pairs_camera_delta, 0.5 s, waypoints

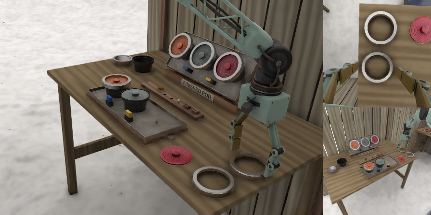R 283 162 1107, -5 89 46, -50 -42 76, 142. Base. Camera 679, 5 -89 -46

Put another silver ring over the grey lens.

position x=+0 y=+15 z=+9 rotation rx=+0.1 ry=+0.4 rz=-0.2 | base forward=+0 left=+0 turn_left=+0.0
